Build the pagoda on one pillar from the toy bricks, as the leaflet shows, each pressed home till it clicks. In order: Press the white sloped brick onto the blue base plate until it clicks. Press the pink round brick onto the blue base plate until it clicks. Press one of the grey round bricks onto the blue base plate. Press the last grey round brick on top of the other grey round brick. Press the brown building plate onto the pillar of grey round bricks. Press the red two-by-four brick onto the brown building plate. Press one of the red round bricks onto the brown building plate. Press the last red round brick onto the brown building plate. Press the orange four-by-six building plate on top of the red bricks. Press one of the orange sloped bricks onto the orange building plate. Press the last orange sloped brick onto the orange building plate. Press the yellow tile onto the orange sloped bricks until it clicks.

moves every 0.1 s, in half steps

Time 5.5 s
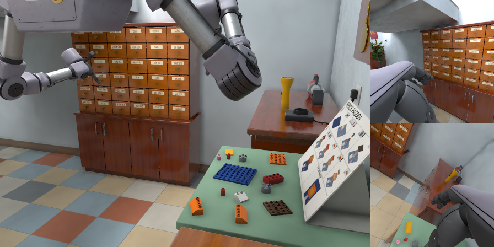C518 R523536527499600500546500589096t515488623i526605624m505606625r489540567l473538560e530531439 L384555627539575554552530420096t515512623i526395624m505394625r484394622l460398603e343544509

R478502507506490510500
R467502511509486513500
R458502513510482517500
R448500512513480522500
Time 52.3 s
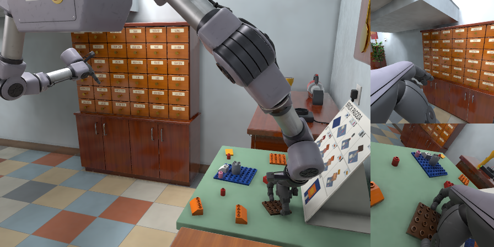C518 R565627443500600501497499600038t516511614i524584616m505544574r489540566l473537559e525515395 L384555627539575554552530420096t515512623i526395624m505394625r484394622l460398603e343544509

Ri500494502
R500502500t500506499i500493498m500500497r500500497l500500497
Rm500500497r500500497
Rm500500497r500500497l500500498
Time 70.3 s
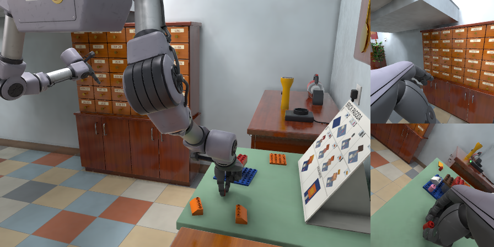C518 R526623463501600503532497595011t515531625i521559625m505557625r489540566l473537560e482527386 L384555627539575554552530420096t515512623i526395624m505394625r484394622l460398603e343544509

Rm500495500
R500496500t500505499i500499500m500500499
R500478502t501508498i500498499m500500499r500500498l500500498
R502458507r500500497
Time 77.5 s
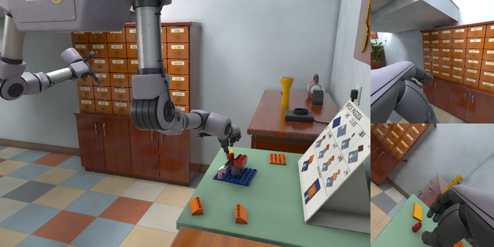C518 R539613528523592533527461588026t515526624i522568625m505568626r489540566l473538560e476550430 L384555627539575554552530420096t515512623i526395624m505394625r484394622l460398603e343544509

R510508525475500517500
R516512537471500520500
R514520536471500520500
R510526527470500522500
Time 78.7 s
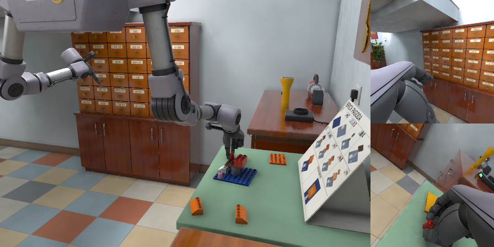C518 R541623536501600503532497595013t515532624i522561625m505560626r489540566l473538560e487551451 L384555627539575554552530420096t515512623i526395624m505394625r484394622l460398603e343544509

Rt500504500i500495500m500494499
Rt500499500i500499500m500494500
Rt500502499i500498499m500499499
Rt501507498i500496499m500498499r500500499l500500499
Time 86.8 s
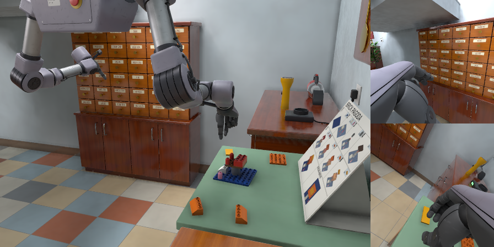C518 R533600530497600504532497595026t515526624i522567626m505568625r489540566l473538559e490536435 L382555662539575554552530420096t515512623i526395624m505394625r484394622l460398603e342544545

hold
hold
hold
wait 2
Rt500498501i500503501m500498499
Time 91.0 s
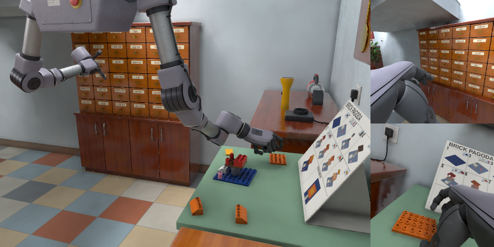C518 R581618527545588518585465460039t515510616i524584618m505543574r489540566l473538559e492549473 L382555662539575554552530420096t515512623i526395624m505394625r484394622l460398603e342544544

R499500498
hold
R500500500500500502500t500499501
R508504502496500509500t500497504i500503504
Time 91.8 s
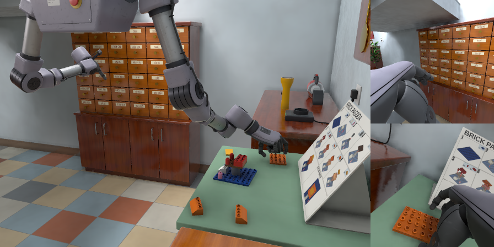C518 R586621529526596510590480462043t515507620i524587622m505543574r489540566l473538559e498548478 L382555662539575554552530420096t515512623i526395624m505394625r484394622l460398603e342544544

R528516511486500534500
R525514508484500531500
R519514507484500531500
R511514505491500522500
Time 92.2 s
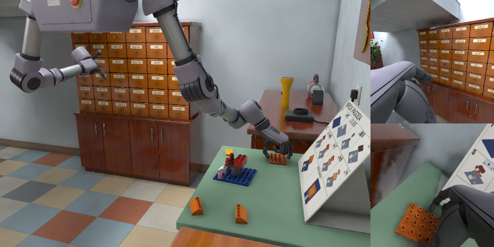C518 R590624530504600501593497463043t515507620i524587622m505543574r489540566l473538559e506545489 L382555662539575554552531420096t515512623i526395624m505394625r484394622l460398603e342544544

R506516501495500511500
R499514498
R498508500
hold
Rt501502497i500497497
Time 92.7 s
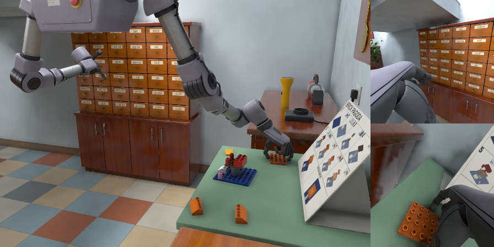C518 R591626530501600500593499463043t514506620i524587622m505543574r489540566l473538559e509544493 L382555662539575554552530420096t515512623i526395624m505394625r484394622l460398603e342544544

Rt501505493i500495493
Ri500495493
Rt500505495i500498497
Rt500502502i500498502
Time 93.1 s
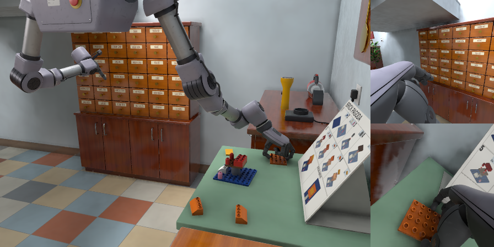C518 R590627530501600499593499463036t515511613i524582615m505543574r489540566l473538559e508544493 L382555662539575554552530420096t515512623i526395624m505394625r484394622l460398603e342544544

Rt500504503i500496503m500500497r500500498l500500498
R500500500t500503503r500500497
Rt501505499i500494498m500500497l500500497
Rm500500497r500500497
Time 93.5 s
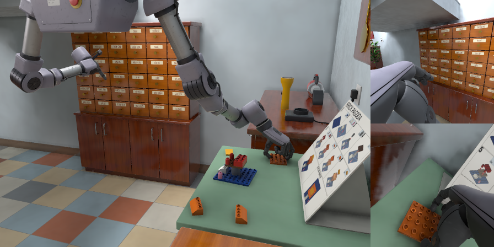C518 R591626530501600500593499463034t515512615i524579617m505543571r489540563l473538557e508544493 L382555662539575554552530420096t515512623i526395624m505394625r484394622l460398603e342544544

Rm500500497r500500497l500500498
Rm500500497l500500498
R498500500i500497499m500500497r500501498
R498488500l500501498
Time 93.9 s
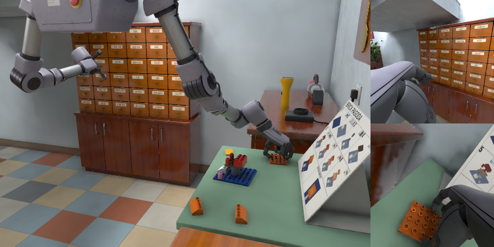C518 R590626530501600499593499463034t515513615i524580616m505544567r489541560l473538555e508544493 L382555662539575554552530420096t515512623i526395624m505394625r484394622l460398603e342544544

R499470498500502500500
R495448495500504500500
R484434488500506500500
R456436471500506500500
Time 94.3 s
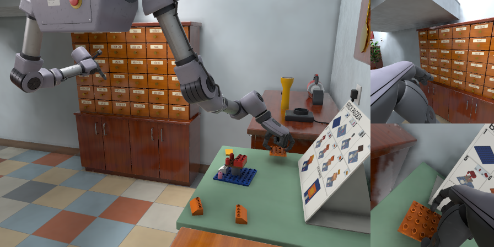C518 R588615528502600500592499460034t515513615i524580616m505544566r488541560l473539554e507545486 L382555662539575554552530420096t515512623i526395624m505394625r484394622l460398603e342544544

R429444452500508500500
R412458438500508500500
R407468435500508502500
R406476437500508502500
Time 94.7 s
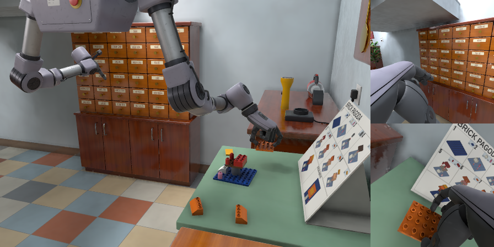C518 R570606516502600500590498456034t515513615i524580616m505543566r488541560l473539554e497547466 L382555662539575554552530420096t515512623i526395624m505394625r484394622l460398603e342544544

R402476436500508502500
R404478436500508500500
R408480437500508500500
R415484441500508502500
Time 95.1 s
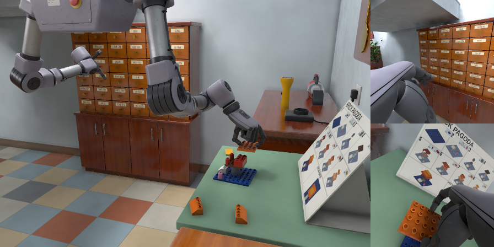C518 R551602504502600500587498451034t515513615i524580616m505543566r488541560l473539554e484545450 L382555662539575554552530420096t515512623i526395624m505394625r484394622l460398603e342544544

R428492450500506502500
R451506466500506500500
R470516480500508500500
R487520493
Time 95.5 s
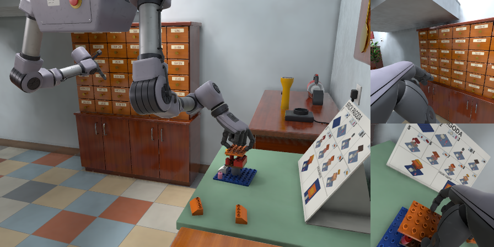C518 R542603497502600500584498446034t515513615i524580616m505543566r488541560l473539554e474543444 L382555662539575554552530420096t515512623i526395624m505394625r484394622l460398603e342544544

R496516499
R500510500
hold
Rt500505499i500495499m500501499r500501499
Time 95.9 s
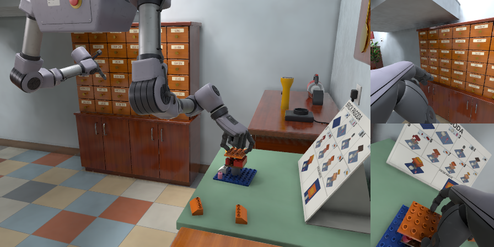C518 R542605497502600500584499446034t515513615i524580616m505544566r488541560l473539554e473543445 L382555662539575554552530420096t515512623i526395624m505394625r484394622l460398603e342544544

Ri500494499m500501498r500501498l500501499
R498502500502500500500t500506499r500501498l500501498
R497512497509500496500m500501498r500501498
R495518495514500493500r500501498
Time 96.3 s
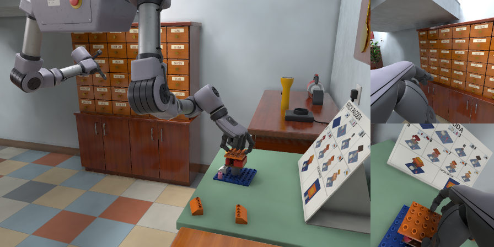C518 R542606497503600504584499446034t515513614i524580616m505545564r488543557l472540552e473543444 L382555662539575554552530420096t515512623i526395624m505394625r484394622l460398603e342544544

R496516491512500495500
R499508494
R502504499
hold
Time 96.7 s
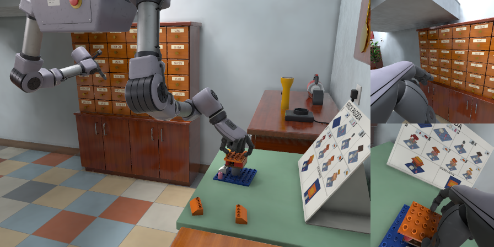C518 R541608496505600508584500446034t515513614i524580616m505545563r488543556l472540552e472541441 L382555662539575554552530420096t515512623i526395624m505394625r484394622l460398603e342544544

R499502504
R497500503
R496502501
R497502497
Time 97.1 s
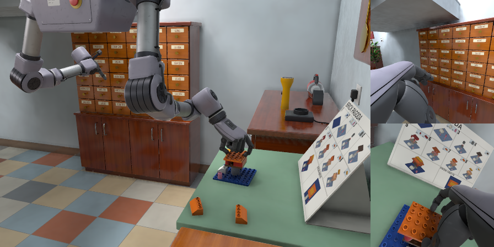C518 R541608497505600507584500446034t514513614i524580616m505545563r488543556l472540552e471542441 L382555662539575554552530420096t515512623i526395624m505394625r484394622l460398603e342544544

R499502496
R501504496
R500510498
R498516500
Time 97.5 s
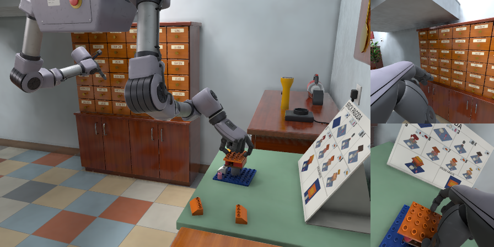C518 R541608496505600508584500446035t514512614i524579615m505545563r488543556l472540552e471541441 L382555662539575554552530420096t515512623i526395624m505394625r484394622l460398603e342544544

R496522499t501505500i500497500r500500501
R492528498i500497500m500499501r500499502l500500501
R490532498
R490534498t502508498i500494499r500499500
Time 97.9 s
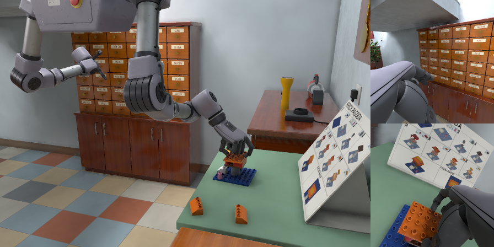C518 R541609497506599508584499446035t514512613i524580614m505544564r488542558l472540552e470542441 L383555662539575554552530420096t515512623i526395624m505394625r484394622l460398603e342544544

R490532498m500500499r500501499l500500499
hold
Rt501506500i500494500m500501500
Rm500500501r500499501l500500501
R493528496
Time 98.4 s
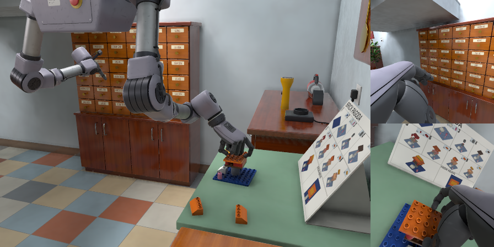C518 R541610497506599508584499446035t515513610i524582612m505545564r488542557l472540552e470542442 L383555662539575554552530420096t515512623i526395624m505394625r484394622l460398603e342544544

R493530494501500506500t501505501m500499502r500499502
R493532494502500509500
R493532494
hold
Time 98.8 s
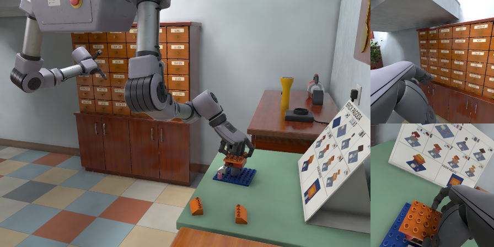C518 R541610497504599510585502447035t515512610i524582611m505544566r488542559l472540553e471541441 L383555662539575554552530420096t515512623i526395624m505394625r484394622l460398603e342544544

hold
R495522497
R496512499497502503500t501504501i500495502
R498506500t500501500i500498500
R500502500498500501500t500499500i500501500
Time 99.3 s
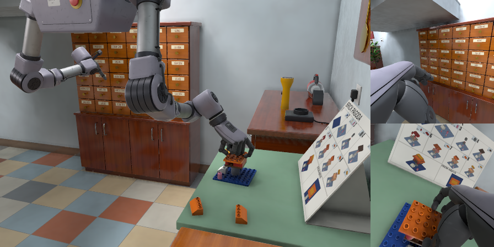C518 R541610497504600509584502446035t515512611i524582611m505544566r488542559l472540553e471542441 L382555662539575554552530420096t515512623i526395624m505394625r484394622l460398603e342544544

R500502500498500500500t500499501i500501501
R500500500t500498502i500502502
Ri500502502
R502496500t500496505i500504505
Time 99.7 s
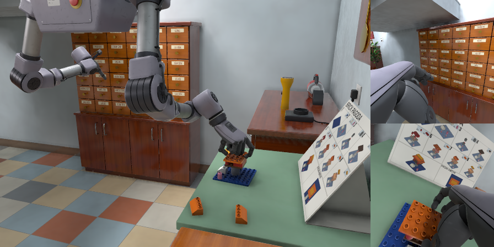C518 R541610497504600508584501446038t515510613i524584613m505544566r488542559l472540553e471542441 L382555662539575554552530420096t515512623i526395624m505394625r484394622l460398603e342544544

R502484500t500493509i500503508m500500502r500499502l500499502
R500466500t500493509i500501508m500500505r500499504l500499504
R500448500t501497505i500502506m500500506r500499505l500498505
R500444500i500501503m500500505r500499505l500499504
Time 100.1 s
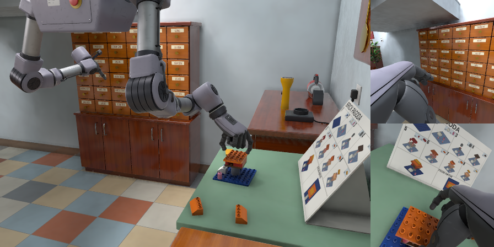C518 R541602497504600508584501446047t515504622i524588623m505544571r489541563l473538557e472541439 L382555662539575554552530420096t515512623i526395624m505394625r484394622l460398603e342544544

R500462500m500500504l500499503
Rt500501500
Rr500500501
hold
B499500500
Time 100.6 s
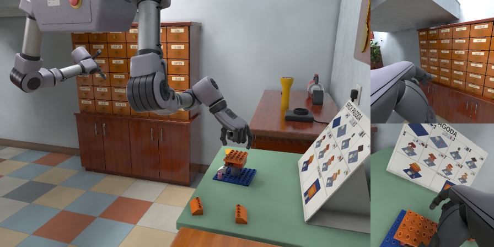C518 R541598497504600508584501446046t515505622i524588623m505544574r489540566l473537559e473540438 L382555662539575554552530420096t515512623i526395624m505394625r484394622l460398603e342544544

B493504497
R500500500 B482512491
B470521484
B460529479
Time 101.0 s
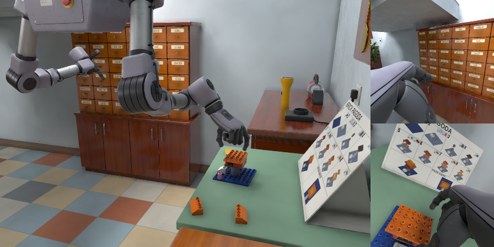C518 R535598490504600508583501444046t515505622i524588623m505544574r489540566l473537559e465540433 L380555659540575553550530419096t515512623i526395624m505394625r484394622l460398603e336544542

B453533475
B449536473
B449536473
B454533476
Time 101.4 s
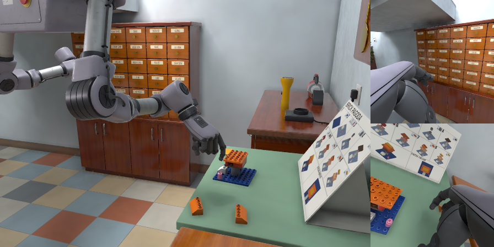C518 R511598471504600507579501438046t515505622i524588623m505544574r489540566l473537559e439540419 L369555651543575550544530416096t515512623i526395624m505394625r484394622l460398603e318544537

B461527480
B473519486
B486509493
hold
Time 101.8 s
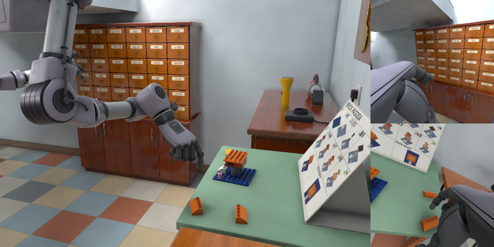C518 R496599460505600507576501435046t515505622i524588623m505544574r489540566l473537559e422540412 L362555646546575548541530414096t515512623i526395624m505394625r484394622l460398603e306544535

hold
hold
hold
hold
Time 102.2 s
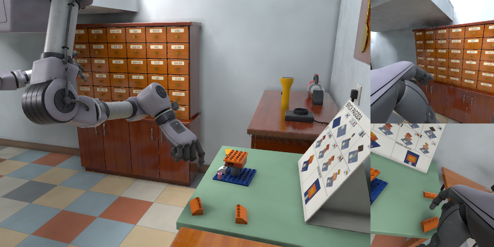C518 R497598460505600507576501435046t515505622i524588623m505544574r489540566l473537559e422540412 L363555646546575548541530414096t515512623i526395624m505394625r484394622l460398603e307544535

hold
hold
Rt500498501i500503501m500500505
Rt500492502i501508502m500503523
Rt500488502i501514502m500525544
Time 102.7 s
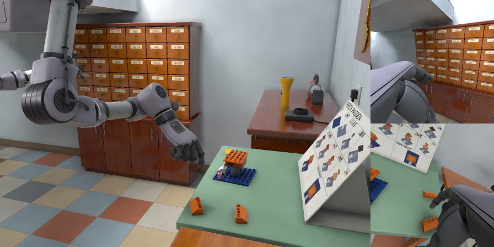C518 R497598460505600507576501435054t515500624i525594625m505544589r489540566l473537559e422540412 L363555646546575548541530414096t515512623i526395624m505394625r484394622l460398603e307544535

Rt500486500i501513500m500557544
Rt500490499m500559527
Ri500503499m500534507
Rm500515499
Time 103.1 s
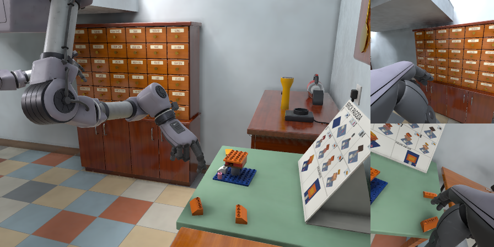C518 R497598460505600507576501435096t515488623i526605625m505601626r489540566l473537559e422540412 L363555646546575548541530414096t515512623i526395624m505394625r484394622l460398603e307544535

hold
hold
hold
R520500503499486504500t500507501i500497501m500497500
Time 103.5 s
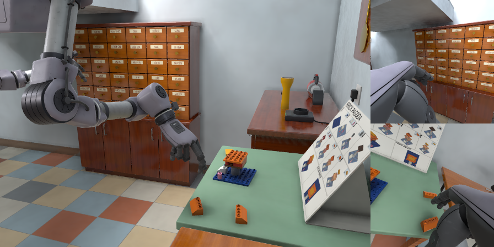C518 R497598460505600507576501435096t515488623i526606624m505606625r489540566l473537559e422540412 L363555646546575548541530414096t515512623i526395624m505394625r484394622l460398603e307544535

R538502503496470509500t500511501i499494501m500493500
R553502502495462511500t500509501i499491501m500490500
R549502503497462512500t500506500i499490500m500489500
R547502503499462512500t500505500i500496500m500495500
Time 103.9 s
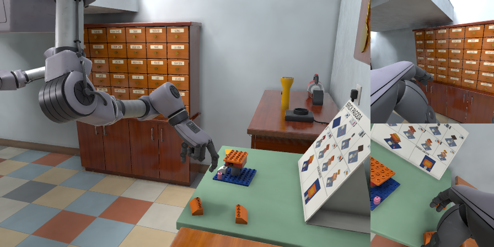C518 R507599461495600505590506457080t515499624i525594626m505595625r489540566l473537559e434537406 L363555646546575548541530414096t515512623i526395624m505394625r484394622l460398603e307544535

R545502500499462512500i500496500m500495500
R546502499500464510500t500505500m500498500
R543504500502464509500t500509501i500495500m500495500r500500498l500500499
R541504500502462509500t500500501i500499500m500499500r500500501l500500501
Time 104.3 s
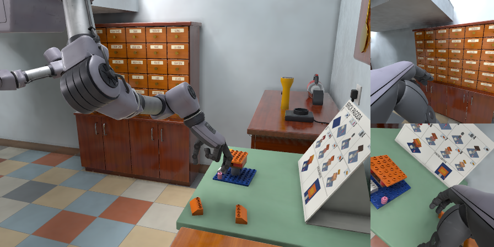C518 R515600461487599503597513482069t515506625i524591626m505591625r489540565l473537559e449529400 L363555646546575548541530414096t515512623i526395624m505394625r484394622l460398603e307544535

R542506496502462509500t500497500r500500501
R541506493504462507500i500501500r500500501l500500501
R537506492504462507500
R533504489505462505500
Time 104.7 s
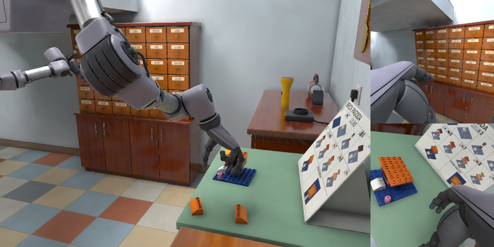C518 R523601460481598500598519509074t515502624i525591626m505591625r489540566l473537560e461519395 L363555646546575548541530414096t515512623i526395624m505394625r484394622l460398603e307544535

R532506487505460505500
R528506484507462504500
R527508482508462502500
R524508479508462500500
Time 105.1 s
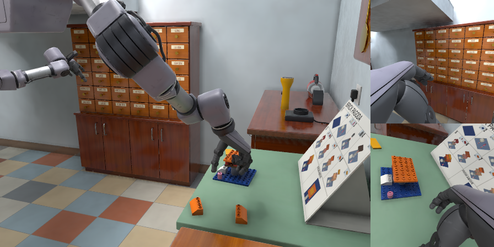C518 R529602456479598499591520537074t515502624i525591626m505591625r489540566l473537560e470510393 L363555646546575548541530414096t515512623i526395624m505394625r484394622l460398603e307544535

R522508478508462500500
R518508476507464498500
R517510473507464496500
R513510470507464496500
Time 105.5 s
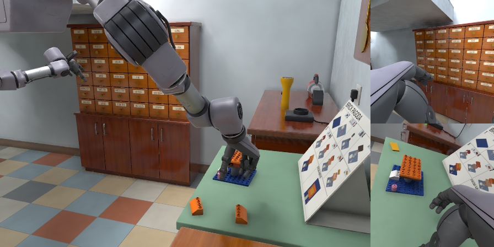C518 R532604451481598499578516560074t515502624i525591626m505591625r489540566l473537560e475504392 L363555646546575548541530414096t515512623i526395624m505394625r484394622l460398603e307544535

R511510470507464496500
R509508471505466495500
R506508475506470493500
R504508476505474495500
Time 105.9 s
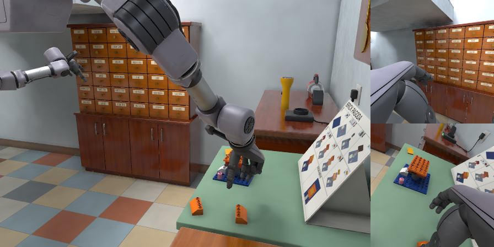C518 R534606445485599500563510577074t515502624i525591626m505591625r489540566l473537560e479499393 L363555646546575548541530414096t515512623i526395624m505394625r484394622l460398603e307544535

R504508476503478495500
R503506478503478495500
R501506478503478495500
R501506478503476495500
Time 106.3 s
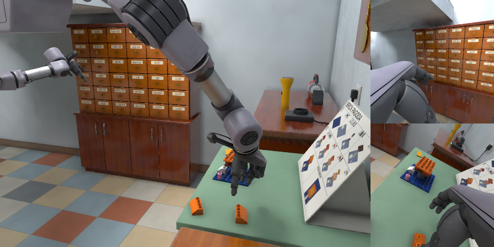C518 R535608440489599500551505586074t515502624i525591626m505591625r489540566l473537560e483496395 L363555646546575548541530414096t515512623i526395624m505394625r484394622l460398603e307544535

R498508473502472492500
R498510467502468490500
R499512461504464491500
R499512461505464489500
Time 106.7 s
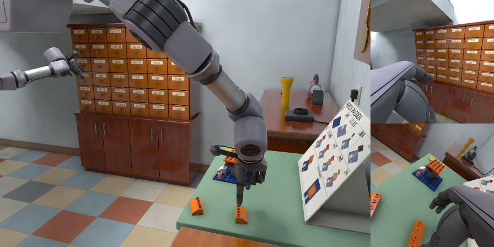C518 R535610433496600501530500595074t515502624i525591626m505591625r489540566l473537560e484498397 L363555646546575548541530414096t515512623i526395624m505394625r484394622l460398603e307544535

R499510463503466488500
R498506475500478492500
R500502490500490498500
hold
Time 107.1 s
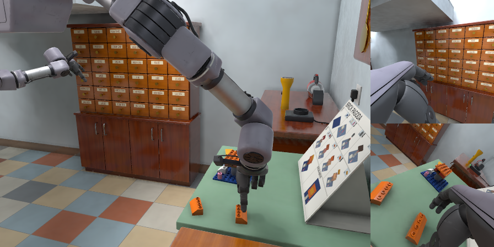C518 R535611429500600502517498599074t515502624i525591626m505591625r489540566l473537560e483501398 L363555646546575548541530414096t515512623i526395624m505394625r484394622l460398603e307544535

hold
R496518507
R494536515
R491550520
